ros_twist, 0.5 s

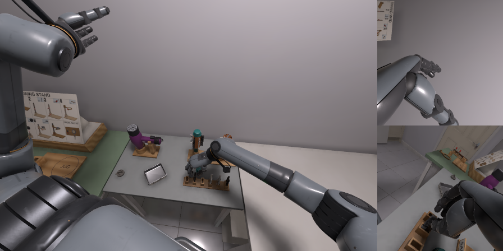R 416 145 112, -13 5 -99, -44 89 11, 17, tips 16 30 124, 25 63 124, 6 63 125, -13 40 66. L 428 480 703, 98 2 17, -4 -95 32, 96, tips 17 13 122, 29 -106 123, 6 -107 125, -18 -107 121. Base. Camera 124 37 758, 64 32 -70, 44 -90 0

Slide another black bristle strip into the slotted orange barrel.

right_twist: {linear: {x: -0.002, y: 0.000, z: -0.013}, angular: {x: 0.00, y: 0.00, z: 0.00}}
right_gripper: {position: 0.011}
right_thumb: {thumb_x: 0.000, thumb_y: 0.010, thumb_z: 0.000}
right_index: {index_x: 0.000, index_y: -0.006, index_z: 0.000}
right_middle: {middle_x: 0.000, middle_y: -0.008, middle_z: 0.000}
right_ring: {ring_x: 0.000, ring_y: 0.000, ring_z: 0.000}
left_twist: {linear: {x: 0.000, y: 0.000, z: 0.000}, angular: {x: 0.00, y: 0.00, z: 0.00}}
left_gripper: {position: 0.096}
left_thumb: {thumb_x: 0.000, thumb_y: 0.000, thumb_z: 0.000}
left_index: {index_x: 0.000, index_y: 0.000, index_z: 0.000}
left_middle: {middle_x: 0.000, middle_y: 0.000, middle_z: 0.000}
left_ring: {ring_x: 0.000, ring_y: 0.000, ring_z: 0.000}
cmd_vel: {linear: {x: 0.000, y: 0.000}, angular: {z: 0.000}}
